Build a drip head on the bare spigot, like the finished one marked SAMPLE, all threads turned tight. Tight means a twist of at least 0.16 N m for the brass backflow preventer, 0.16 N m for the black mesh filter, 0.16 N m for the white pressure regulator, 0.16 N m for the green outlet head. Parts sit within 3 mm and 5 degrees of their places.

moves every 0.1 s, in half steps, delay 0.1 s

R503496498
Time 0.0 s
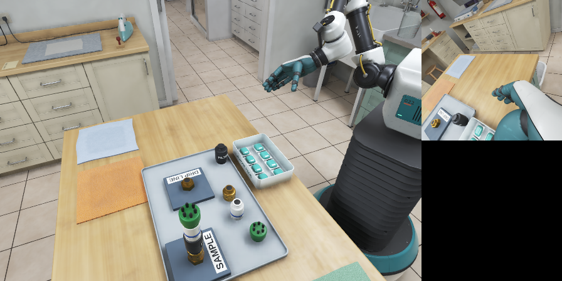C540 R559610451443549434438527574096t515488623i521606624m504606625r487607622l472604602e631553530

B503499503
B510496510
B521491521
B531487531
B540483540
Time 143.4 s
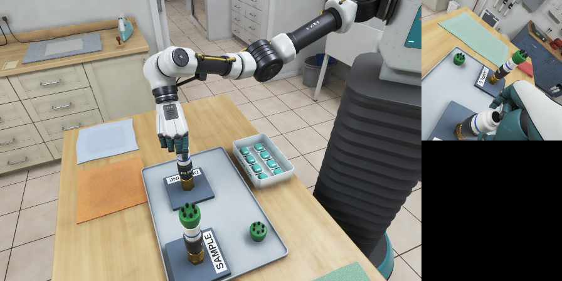C540 R481620386500600500526500404025t516519624i515575626m506543574r490540566l478539559e542583443

R504496499501502502500
R504496502501504502500t500505500i500494500
R504496502500508500500t499500500i500498500
R504496502500516500500t500507498i501492498m500500499r500500499l501500499
R504496502500528500500t501514497i502484496m500500497r500500497l501500497
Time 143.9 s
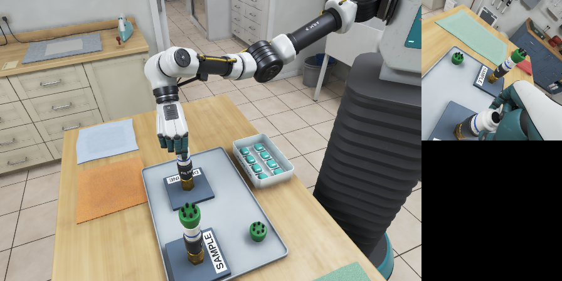C540 R481620386500600501523500403020t515522625i515571626m506543574r490540566l478539559e543584444

R502496503501552502500t502519495i502480494
R502496503498578501500i502482495m500500497r500500497
R504496502498594501500t503519496i502481495m500500497r500500497l501501497
R504496502498600501500m500500497
R503496501500608500500t502518496m500500497r500500497
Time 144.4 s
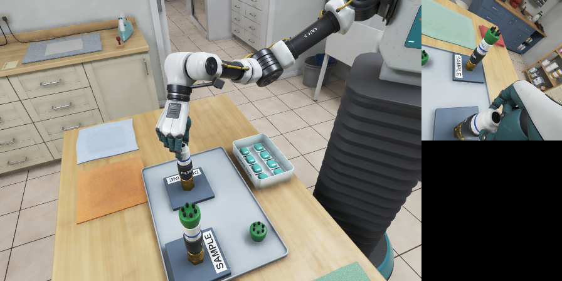C540 R481621386500600500467500405018t515524624i515569626m506543570r490540562l479539555e546595456

R503496501500614500500m500500497r500501497l500500498
R503496501500620500500
R503496501501624502500m500500497r500501498l500500498
R503496501501628502500
R503496501503628501500m500501498r500501498l500501499
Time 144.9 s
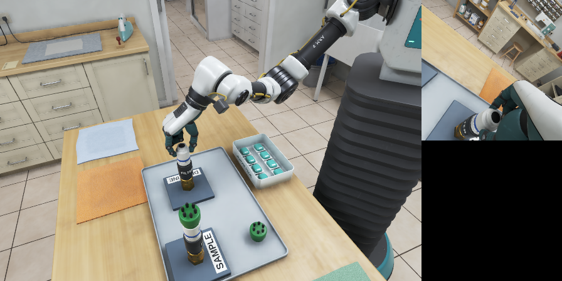C540 R481621386500600499403500475018t515524624i515569626m506543565r490541558l479540552e557605446

R503496501503624501500
R503496501503618501500
R504496502503604501500m500501499r499501499l500501499
R504496502502586499500
R504496502500570500500
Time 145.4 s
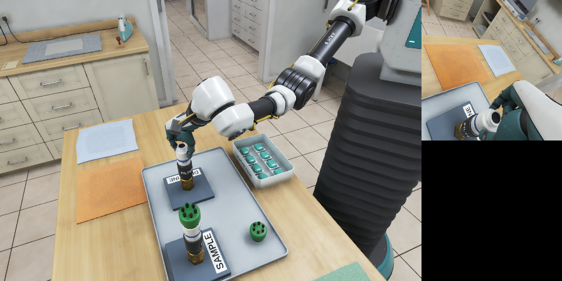C540 R481621386500600500429500571019t515523624i515569626m506545563r490542556l478541551e561591417

R503496501500562500500
R504494502500544500500
R504494502500522500500
R504496502
hold
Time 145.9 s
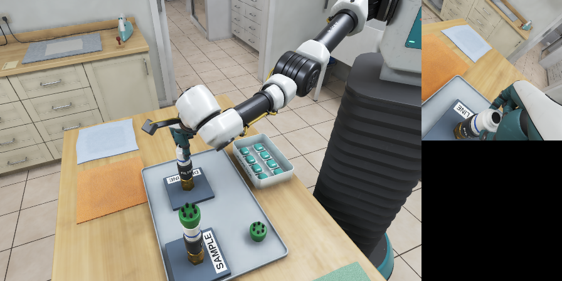C540 R481621386500600500454500589019t515523624i515569626m506545563r490542556l478541551e559578410

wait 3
R504494502
hold
Rt504518495r500501500
hold
hold
R504494502501498502500t502512497i502488497
R504494502500494500500t500503500i500497500
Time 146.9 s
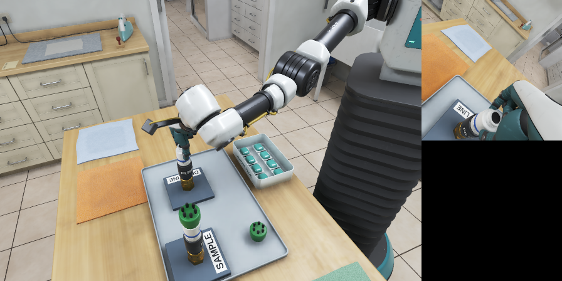C540 R481621386500600500454500589019t516523624i515569626m506545563r490543556l478541551e559579410

R504494502500482500500t499499500i500502500
R502494503500468500500t499497500i500504500
R504496502500448500500t499495500i500505500m500500501r500499501l500500501
R504496502500432500500i500504500m500499505r500498503l500499503
R504498502500420500500t500498500m500500506r500499503
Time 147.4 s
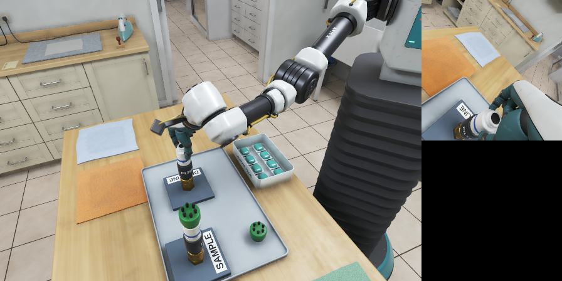C540 R481620386500600500437500578025t515520625i515573626m506545563r490543556l478541551e561588415

R503498501500404500500t500501500m500500506r500499506l501498506
R503498501500388500500m500500506l500500504
R503496501500376500500m500499505r500500504l500500503
R503494501499374498500i500499500r500500502l500500502
R503494501499370498500r500500502
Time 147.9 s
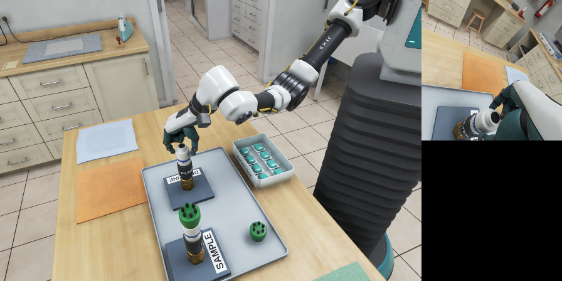C540 R481621386500600501400500504026t515519625i515575626m506544573r490541563l478540557e561604435

R504496499499372498500r500500502
R504496499497380499500l501500501
R504496499497388499500r500499501
R502496499499392498500
R502494499499400498500
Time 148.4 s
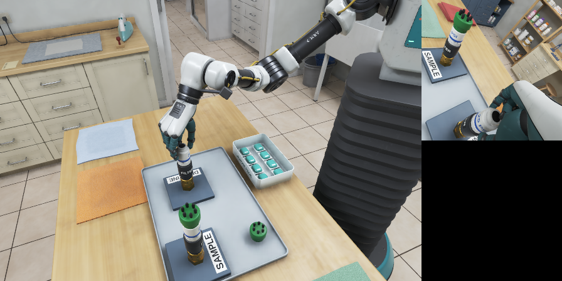C540 R482621386499600501454501411025t515519625i515575626m506544574r490540566l479540559e548597456

R502492499498424497500
R503494501497460499500
hold
hold
hold
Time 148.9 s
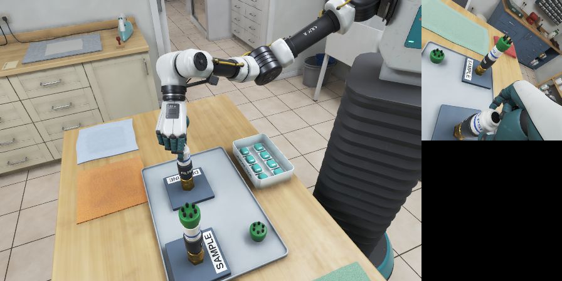C540 R481621386499600500496500400025t515519625i515575626m506544574r490540566l479540559e545591453

Rt500506500i500493500
R503498501500502500500
R504496499500504500500i500496500
R504496502500508500500t500501499i500496499
R504496502500516500500t501508498i501489497m500500499r500501499l500500499
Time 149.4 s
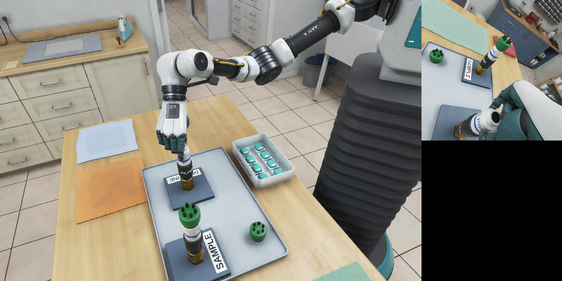C540 R481621386500600500494500400020t515522625i515571626m506544574r490540566l479540559e545592453

R504496502500528500500t501515496i502482495m500500497r500500497l500500497
R504496502500556500500t502520495i503479494
R501496502500582500500m500500497r500500497
R503496501501602502500m500500497r500500497l501501498
R503496501501614502500m500500497l501501498
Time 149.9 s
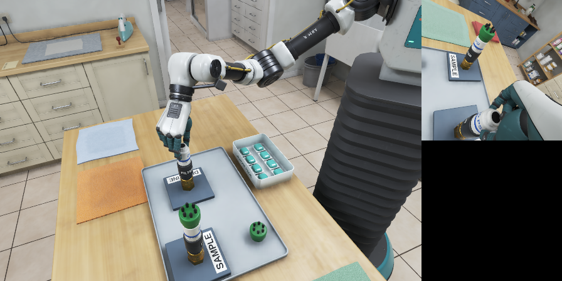C540 R481621386500600500453500412018t514524624i515570625m507544570r490540562l478540556e550599457

R503496501500622500500m500500497r500500497l501501498
R501496502500624500500m500500497l500500498
R503496501501628502500t503518496m500500497r500501497l500500498
R504496502503628501500
R504496502503624501500t503519495i502481495m500500497r500501498l500501498
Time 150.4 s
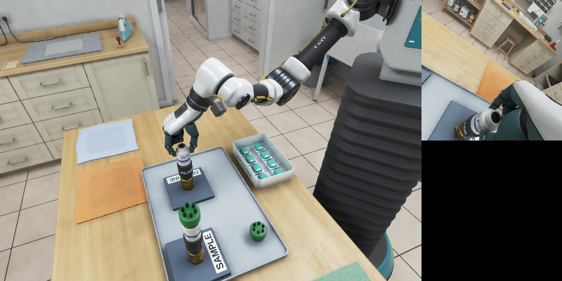C540 R481621386500600499400500496018t514523624i515569625m507544565r490540559l479541553e561604435

R504496502503620501500
R504496502503606501500
R504496502501586502500m500501499r500501499
R504496502501572502500
R504496502501562502500
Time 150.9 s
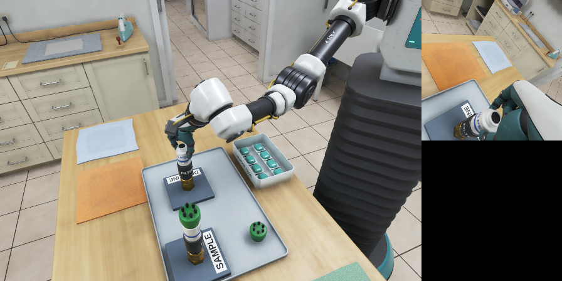C540 R481621386500600500434500575019t515523624i515569625m507544563r490541557l478542551e561588415

R504494502500540500500r499501499
hold
hold
Rt503519495i502482495
R504496502500498500500t501509498i501491498
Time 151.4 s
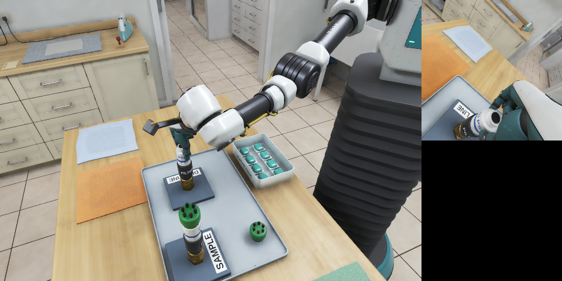C540 R481621386500600500453500588019t515523624i515569625m507545562r490542556l478542551e559580411

R504496502500494500500t500499500i500501500
R504496502500482500500t500498500i501503500
R504496502500466500500t500496500i500504500
R503496501500446500500i500503500
R503496501500430500500
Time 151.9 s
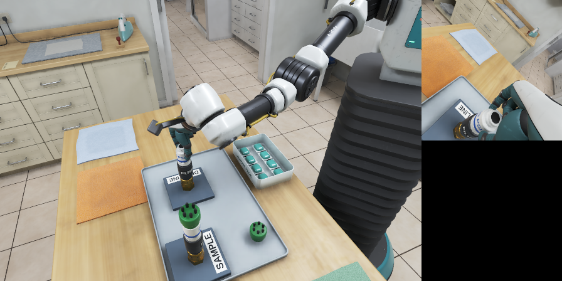C540 R481621386500600500443500582023t515520624i515572625m507545562r490542556l478542551e560585413

R503496501500418500500i500502500m500499505r500500503l501498502
R504498502500402500500i500501500m500499506r500499504l501497503
R501498502500386500500t500501500m500501507r500498507l500498506
R503496501500376500500m500500506r500500504l500500504
R503494501497376499500m500500505r500500504l500500503
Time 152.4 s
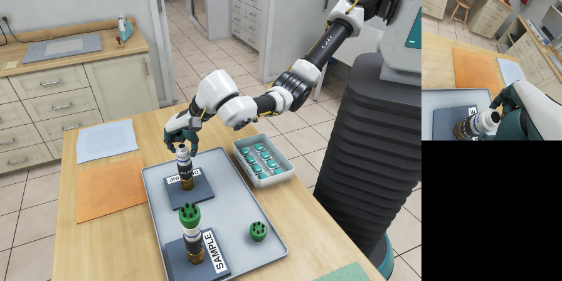C540 R481621386500600501401500511026t515519624i515575626m507544569r490541561l478539556e561605436

R503496501499376498500m500499504l501500502
R503496501499376498500r500500502
R503494498499380498500r500500502l501500502
R504494499497390499500
R502494499496394498500r500499501l500500501
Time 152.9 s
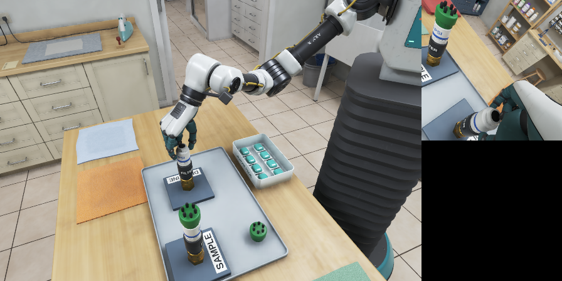C540 R481621386500600502433501426025t515519624i515575626m507543574r490541565l479539559e552602454

R503496501498398497500
R500494500499404498500
R502496499500412500500
R504494499498432501500
R507494500499462498500
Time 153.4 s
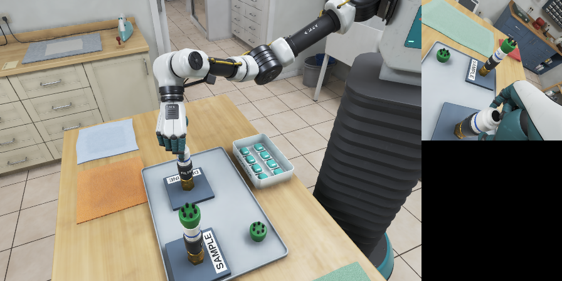C540 R481621386500600501510501400025t515519624i515575626m507543574r490540566l479539560e544588448

R506494501500486500500
R504496502500498500500
hold
Rt500505500i500495500
hold
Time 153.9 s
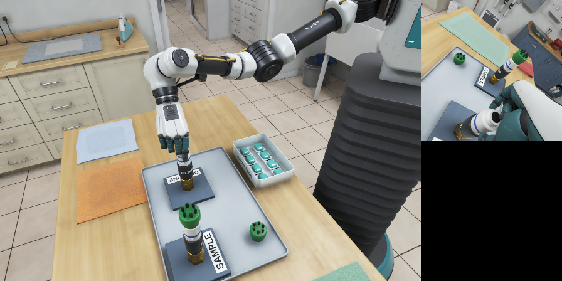C540 R481621386500600500527500404025t515519624i515575626m507543574r490540566l479539560e542583443

R506496501500502500500i500494500
R504496502500504500500t500499500i500498500
R504496502500508500500t501508498i501491498m500500499r500500499l500500499
R504496502500514500500t501518496i502482495m500500497r500500497l501500497
R504496502501526502500t502525493i503476492
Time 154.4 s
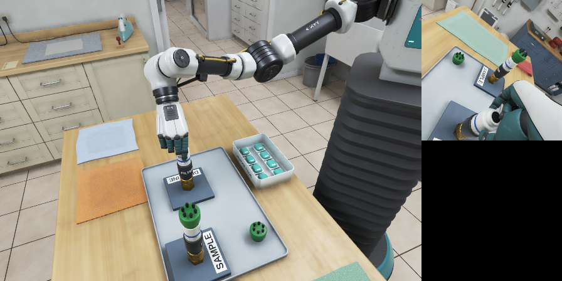C540 R481621386500600500523500403019t515523624i515570626m507543573r490540565l478539559e543585445

R502496503501550502500m500500497r500500497l501501497
R502496503501574502500t503524493i504476492m500500497r500500497l501501497
R502496503498592501500m500500497
R504496502498600501500m500500497r500500497l500500498
R504496502498606501500m500500497r500501497l500500498
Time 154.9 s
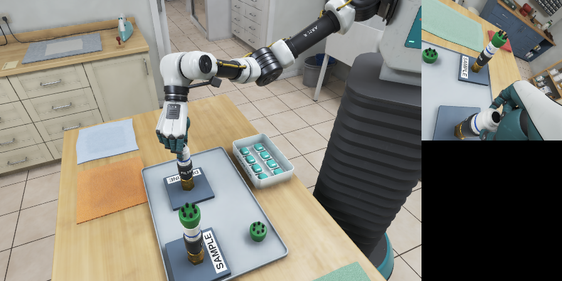C540 R481621386500600501478501402017t515524624i516570625m507544569r490540561l479540555e546594455

R503496501500612500500
R503496501500616500500m500500497r500501498l500501498
R503494501501616502500
R503494501501592502500
R504494502501566502500t503524493m500501498r500501499l500501499
